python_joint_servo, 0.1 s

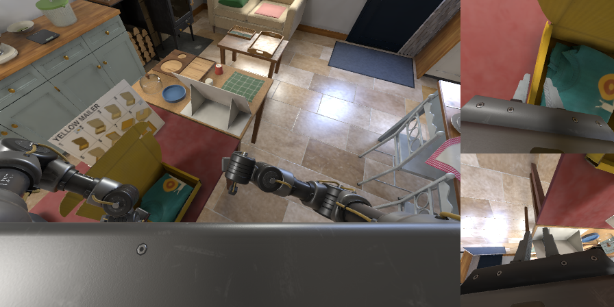R joints 26 13 -68 117 -2 -103 71, 428 -28 215, 53 0 -85, 0 100 0, 23. L joints 57 43 -132 124 -59 -63 56, 210 364 75, 11 23 -97, 91 -42 0, 30. Torso joints 944. Base. Head 0 60. Camera 117 0 823, 50 0 -87, 0 -100 0
right.servo_j([0.460, 0.223, -1.189, 2.047, -0.039, -1.805, 1.241])
right.gripper.move(0.023)
left.servo_j([0.992, 0.759, -2.301, 2.170, -1.026, -1.105, 0.981])
left.gripper.move(0.030)
torso.move(0.944)
base.move(0.000, 0.000, 0.000)
head.move(0.000, 1.048)

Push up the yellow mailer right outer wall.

right.servo_j([0.458, 0.224, -1.187, 2.047, -0.038, -1.803, 1.238])
left.servo_j([1.029, 0.722, -2.289, 2.251, -1.241, -1.092, 1.218])
head.move(0.002, 1.048)
